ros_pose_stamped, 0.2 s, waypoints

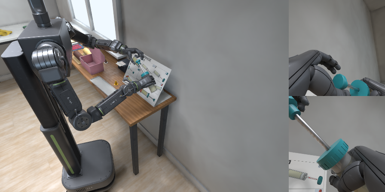R 568 -64 1104, 63 57 -54, 73 -17 67, 0, tips 13 31 101, 17 47 103, 4 35 98, -10 41 101, -23 54 91. L 505 21 1210, 26 -77 -58, -79 17 -58, 44, tips 13 -11 105, 20 -68 106, 5 -67 105, -8 -34 55, -18 -33 50. Base. Camera 284 -918 1725, 21 74 -64, 96 -27 0
right_pose: {position: {x: 0.5683, y: -0.0642, z: 1.1038}, orientation: {x: 0.597, y: 0.642, z: 0.480, w: 0.042}}
right_gripper: {position: 0.0000}
right_thumb: {thumb_x: 0.0135, thumb_y: 0.0309, thumb_z: 0.1013}
right_index: {index_x: 0.0168, index_y: 0.0468, index_z: 0.1030}
right_middle: {middle_x: 0.0042, middle_y: 0.0349, middle_z: 0.0982}
right_ring: {ring_x: -0.0102, ring_y: 0.0415, ring_z: 0.1007}
right_little: {little_x: -0.0234, little_y: 0.0539, little_z: 0.0914}
left_pose: {position: {x: 0.5052, y: 0.0209, z: 1.2098}, orientation: {x: 0.463, y: -0.759, z: 0.446, w: 0.103}}
left_gripper: {position: 0.0441}
left_thumb: {thumb_x: 0.0129, thumb_y: -0.0111, thumb_z: 0.1047}
left_index: {index_x: 0.0196, index_y: -0.0681, index_z: 0.1058}
left_middle: {middle_x: 0.0051, middle_y: -0.0674, middle_z: 0.1053}
left_ring: {ring_x: -0.0084, ring_y: -0.0337, ring_z: 0.0554}
left_little: {little_x: -0.0180, little_y: -0.0329, little_z: 0.0502}
base: {forward: 0.0000, left: 0.0000, turn_left: 0.000}

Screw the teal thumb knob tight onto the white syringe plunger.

right_pose: {position: {x: 0.5688, y: -0.0641, z: 1.1040}, orientation: {x: 0.599, y: 0.644, z: 0.474, w: 0.041}}
right_thumb: {thumb_x: 0.0134, thumb_y: 0.0513, thumb_z: 0.0927}
right_index: {index_x: 0.0168, index_y: 0.0376, index_z: 0.1008}
right_middle: {middle_x: 0.0042, middle_y: 0.0338, middle_z: 0.0979}
right_ring: {ring_x: -0.0098, ring_y: 0.0397, ring_z: 0.0999}
right_little: {little_x: -0.0229, little_y: 0.0523, little_z: 0.0913}
left_pose: {position: {x: 0.5043, y: 0.0253, z: 1.2098}, orientation: {x: 0.580, y: -0.674, z: 0.427, w: 0.164}}
left_gripper: {position: 0.0443}
left_thumb: {thumb_x: 0.0131, thumb_y: -0.0104, thumb_z: 0.1047}
left_index: {index_x: 0.0205, index_y: -0.0673, index_z: 0.1058}
left_middle: {middle_x: 0.0051, middle_y: -0.0670, middle_z: 0.1052}
left_ring: {ring_x: -0.0084, ring_y: -0.0338, ring_z: 0.0538}
left_little: {little_x: -0.0178, little_y: -0.0329, little_z: 0.0503}
base: {forward: 0.0001, left: 0.0001, turn_left: 0.000}
